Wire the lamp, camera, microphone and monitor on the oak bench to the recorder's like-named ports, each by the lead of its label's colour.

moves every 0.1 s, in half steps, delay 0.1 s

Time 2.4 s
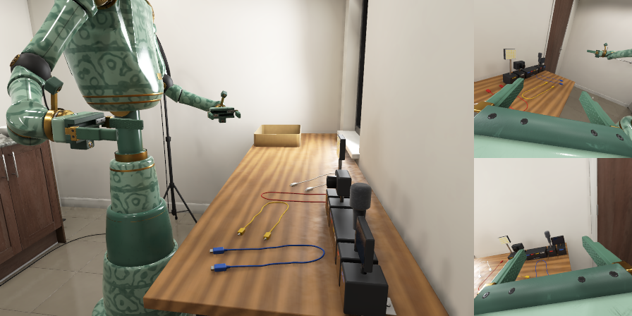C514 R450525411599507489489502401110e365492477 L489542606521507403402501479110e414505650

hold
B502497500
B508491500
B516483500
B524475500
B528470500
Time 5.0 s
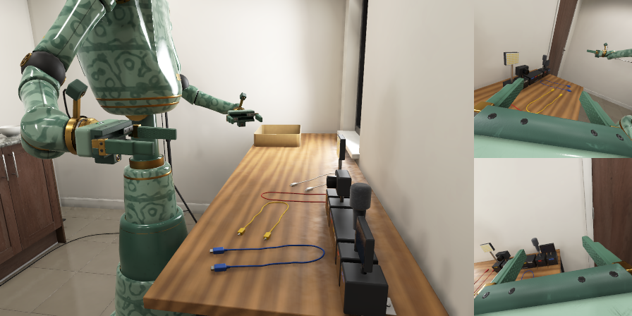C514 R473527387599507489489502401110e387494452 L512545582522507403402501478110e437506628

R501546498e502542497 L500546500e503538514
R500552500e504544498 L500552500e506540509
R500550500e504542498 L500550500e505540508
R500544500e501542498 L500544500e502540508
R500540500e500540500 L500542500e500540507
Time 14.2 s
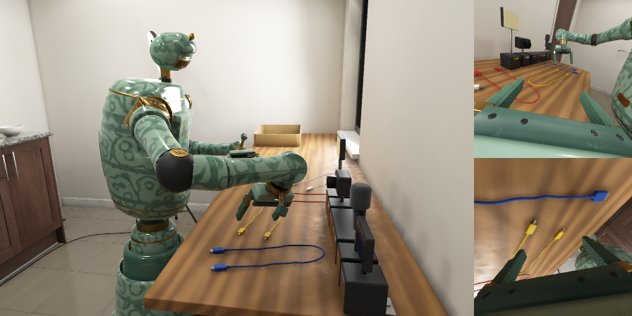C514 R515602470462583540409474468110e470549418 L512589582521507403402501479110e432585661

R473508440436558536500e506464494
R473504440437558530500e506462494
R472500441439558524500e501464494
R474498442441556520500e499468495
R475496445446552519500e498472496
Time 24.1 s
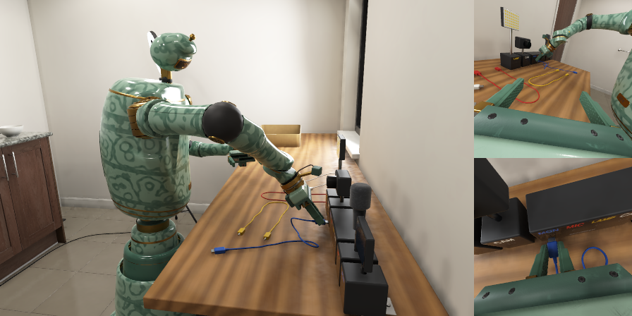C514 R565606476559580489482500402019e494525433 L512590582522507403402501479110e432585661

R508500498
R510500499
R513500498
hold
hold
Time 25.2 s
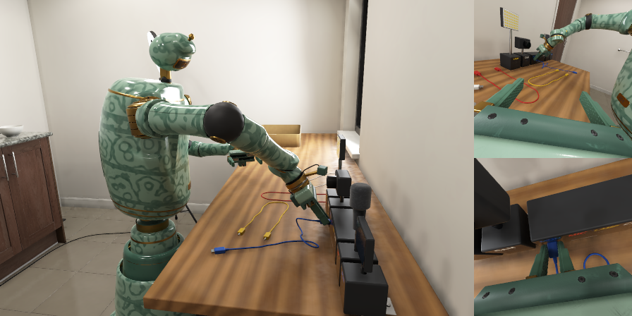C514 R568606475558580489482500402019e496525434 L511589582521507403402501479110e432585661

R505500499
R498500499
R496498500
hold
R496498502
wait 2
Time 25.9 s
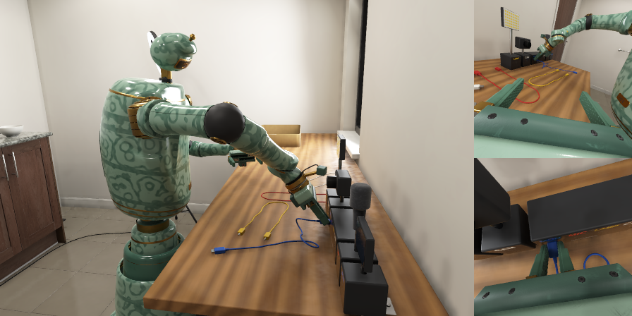C514 R568606475559580489482500402019e495526434 L512589582522507403402501478110e432585661

R497498501500500500516
R500498500
hold
hold
hold
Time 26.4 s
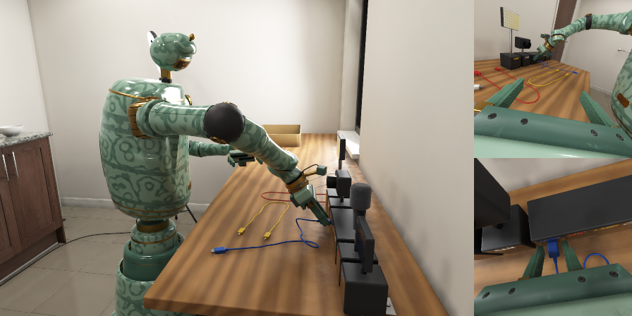C514 R568606475559580489482500402035e495526434 L512589582521507403402501479110e432585661

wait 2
R486476501500504500500
R473452502500510500500e489468491
R458442500501520503500e488456493
R451448496501528505533
R451468492502534508500
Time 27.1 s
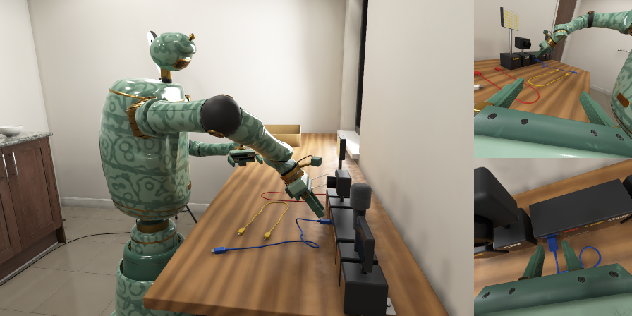C514 R563598476558580485474500403035e493520432 L512589582521507403402501479110e432585661

R457488486503536511500
R463500484504536512500
R464504485504536512500
R464506485505538510500
R466506487505536508500
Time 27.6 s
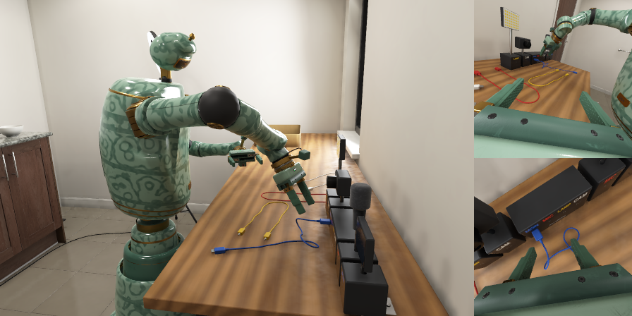C514 R552595472544585472445500416068e493517433 L512589582521507403402501479110e432585661

R466506487505536508500
R466506487505536508500
R468504488504536505500
R468504488504536505500
R468504488504538505500e500500500
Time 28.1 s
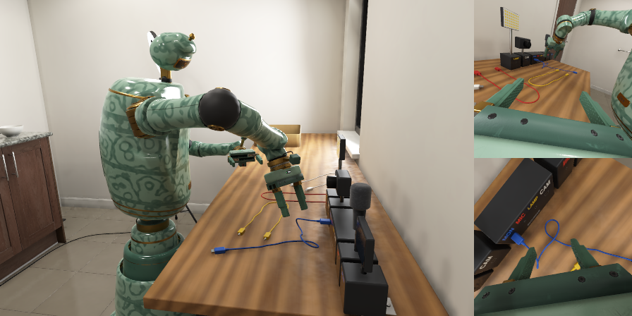C514 R543596469527589464420500439068e493518432 L512589582521507403402501479110e432585661

R470506489503538502500e498500496
R471504490503536502500e498504496
R470504489503536502500
R470504489502536501500
R470504489500536500500
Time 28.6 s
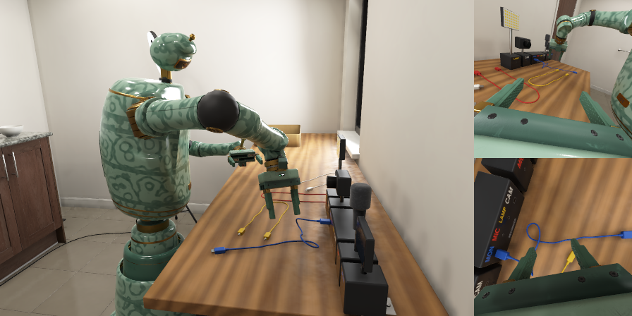C514 R535598465512591461404500470068e492519431 L512589582521507403402501479110e432585661

R470504489499536502500
R470504489497536501500
R470504489497536501500
R468502490497538501500
R470502489496536500500
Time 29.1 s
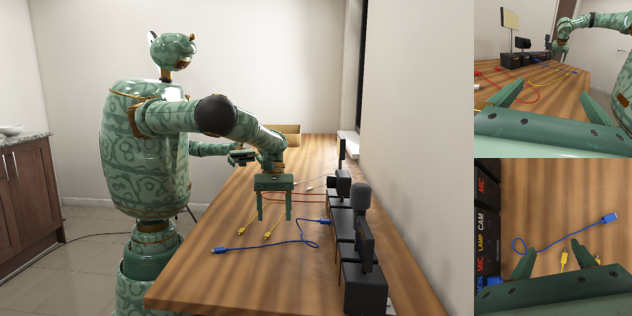C514 R527599462498591459400500504068e491521430 L512589582521507403402501479110e432585661

R470504489495536501500
R468504490493536503500
R468502490493536503500
R471500490493536503500
R470500489493536503500
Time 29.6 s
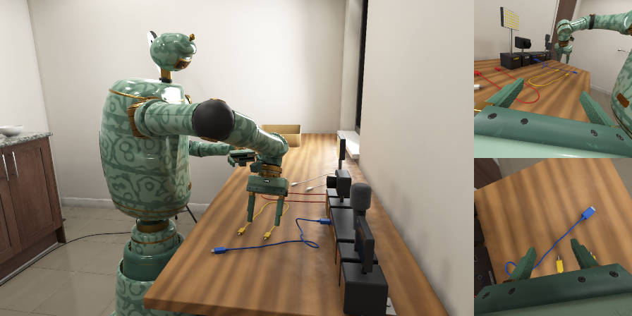C514 R519600460483589458407500537068e490523428 L512589582522507403402501479110e432585661

R468502490492536505500
R468502490491536506500
R470500491491534506500
R470500491491534506500
R469502493492534509500
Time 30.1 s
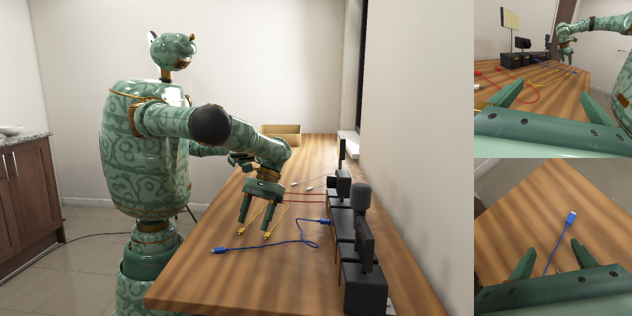C514 R511601457465585461425500566068e488526426 L512589582522507403402501479110e432585661

R469502493492534509500
R470502491492534509500
R469502493494534510500
R471504494493534512500e493508496
R471506494493534512500e491510495
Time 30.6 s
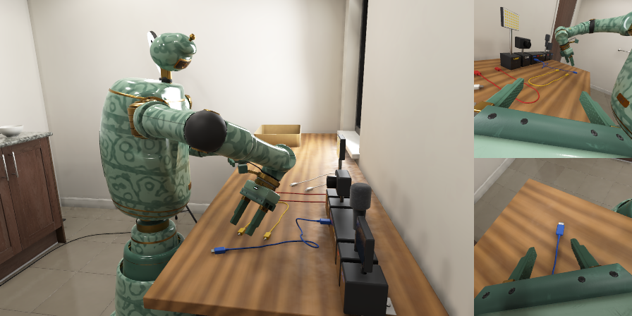C514 R502601455447579469450500587068e485529424 L512589582521507403402501479110e432585661

R468508495494534513500e484510488
R466512494497532512500
R466522494498524508500
R468530495497516505500
R479524497
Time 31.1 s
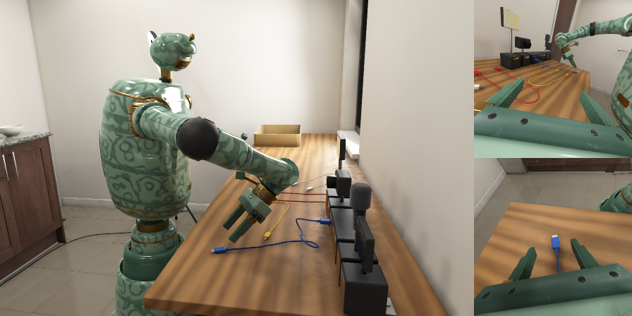C514 R494605453432571484477500597068e481533422 L512589581522507403402501479110e432585661

R489514498
R496506500
hold
hold
R488514500503500499470
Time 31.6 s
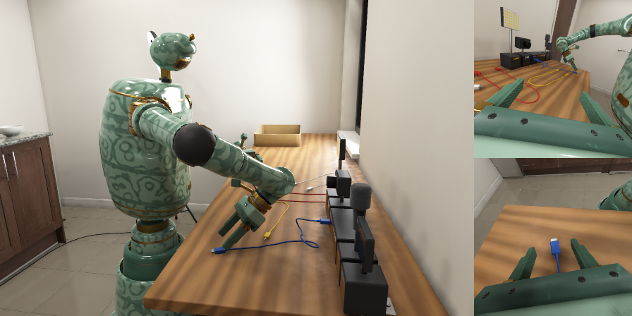C514 R491609453430570486481501598068e480535421 L512589582521507403402501479110e432585661

R478528498
R480532498
R491526499
R497518501
R498512499
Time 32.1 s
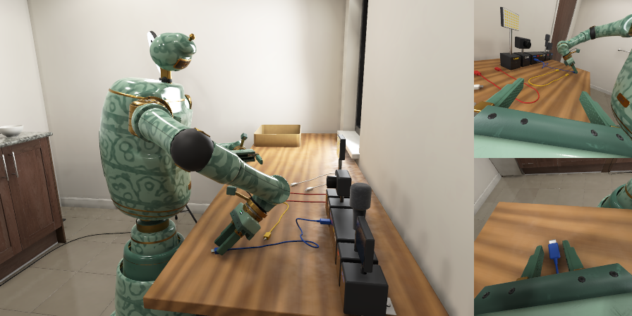C514 R488615452430570487481499598038e478538420 L512589581522507403402501479110e432585661

hold
hold
hold
R500502500501502498500
R500500500501504498485
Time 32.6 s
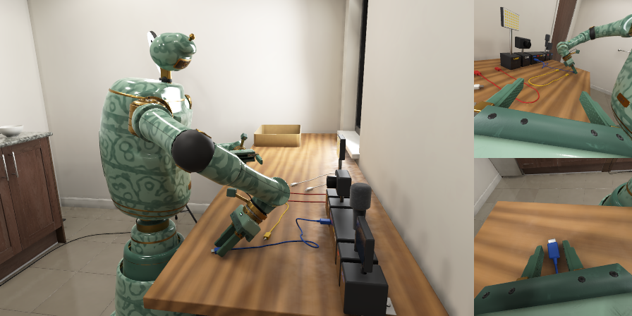C514 R488616452430570486481500598038e479538421 L512589582522507403402501479110e432585661

hold
hold
hold
R500500500500500500477
hold
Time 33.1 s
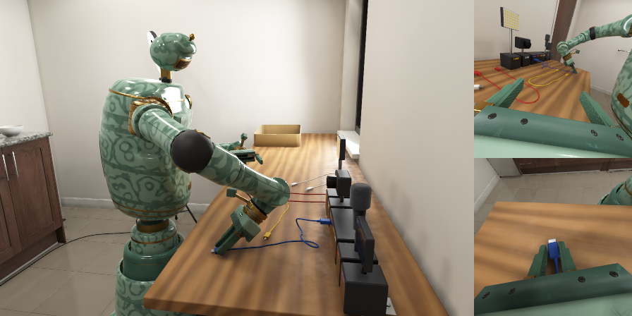C514 R488616452430571487482500598019e478538420 L512589582521507403402501479110e432585661

R499494502
R500474500501494498500
R505450496501488498500
R522446483502480497500
R543454472502470492500
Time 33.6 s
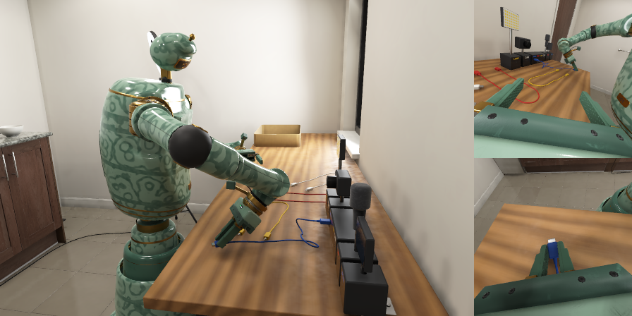C514 R489609451432572484476500597019e478536420 L512589582521507403402501479110e432585661

R555470468503466490500
R560482466504464489500
R561490465504464489500
R561494465506464490500
R557496467506464490500
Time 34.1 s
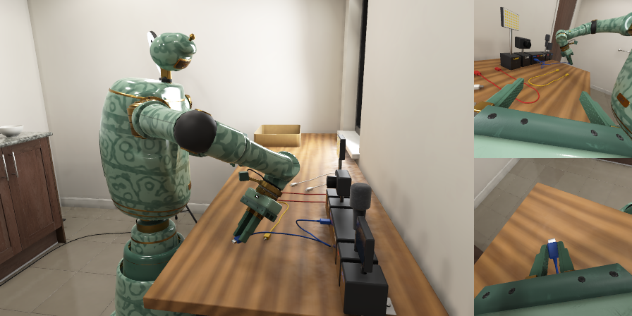C514 R504603442447578468447499585019e481528421 L512589582522507403402501479110e432585661

R556496469506464490500
R555496468506464490500
R552496468507464492500
R548496471507464492500
R545498471506464494500
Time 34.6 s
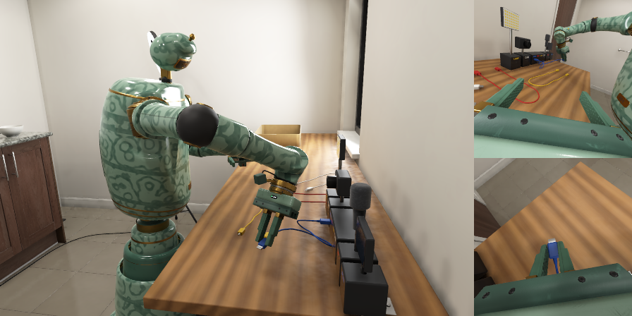C514 R519602434466584458422499563019e482525422 L512589582522507403402501479110e432585661

R543500472508464495500
R542500474508464495500
R540498473505464496500e495492497
R535498472504464498500e493492496
R532498475504464498500e490496494
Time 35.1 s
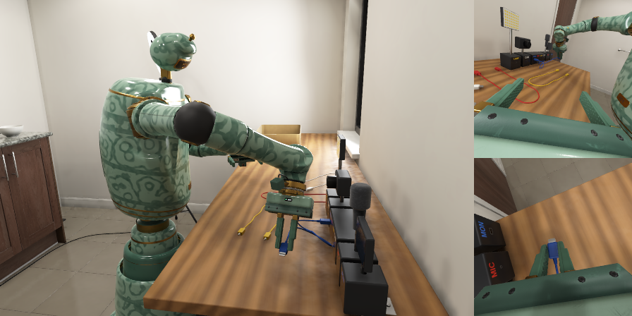C514 R531602426484587454405499533019e481524421 L512589581521507403402501479110e432585661

R531500476504464498500
R528500477501462498500
R523500477501462498500
R521498477501464498500
R519498476500464500500
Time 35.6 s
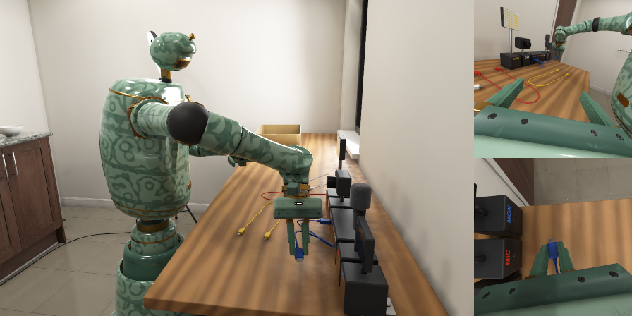C514 R538602420500588453400500499019e478523419 L512589582521507403402501479110e432585661

R516500477498462499500
R512500479497462498500
R510498480497464498500
R507498481497464498500
R504500481495464497500
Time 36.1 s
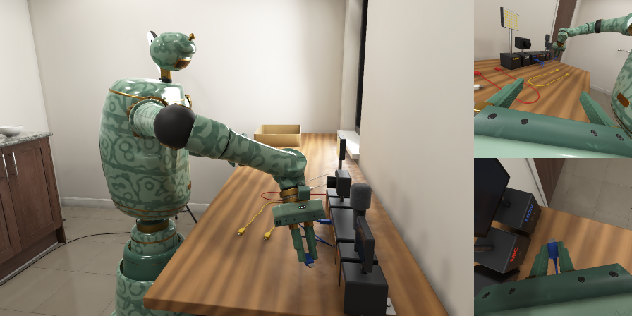C514 R542601414517587454406500465019e472524416 L512589582521507403402501479110e432585661

R503500483495464497500
R500498484494464494500
R499498483494464494500
R496498484494464494500
R495498485494464494500
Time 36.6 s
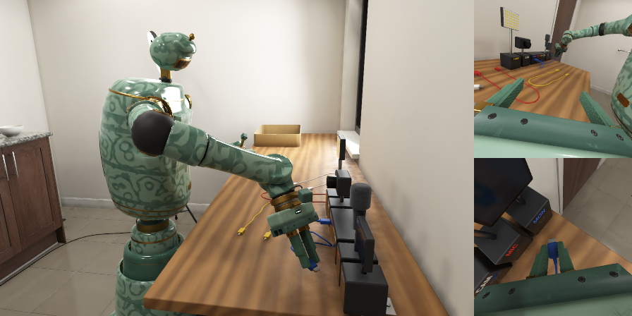C514 R543601409535584458424500435019e461526412 L512589582521507403402501479110e432585661

R494498487495464492500
R492498486495464490500
R489498487495464490500
R487498487495464490500
R486498489495464490500
